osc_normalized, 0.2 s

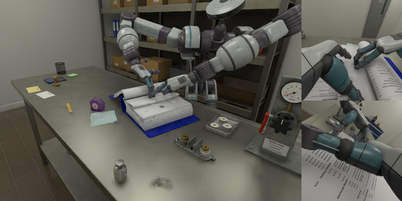R 462 -497 78, 16 5 -99, 84 52 16, 108, tips 155 3 40, 30 130 153, 6 131 154. L 523 -398 101, -45 -51 -73, -67 73 -9, 83, tips 22 14 152, 30 -130 154, 8 -50 80. Camera 1464 -463 477, -91 0 -41, -1 100 1

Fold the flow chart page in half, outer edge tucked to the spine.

[-0.011, -0.003, 0.006, -0.021, 0.026, -0.013, -0.79, 0.000, 0.000, 0.000, 0.000, 0.000, 0.000, 0.000, 0.000, 0.000, -0.006, 0.001, -0.002, 0.000, 0.000, 0.000, -0.40, 0.000, 0.000, 0.000, 0.000, 0.000, 0.000, 0.000, 0.000, 0.000]
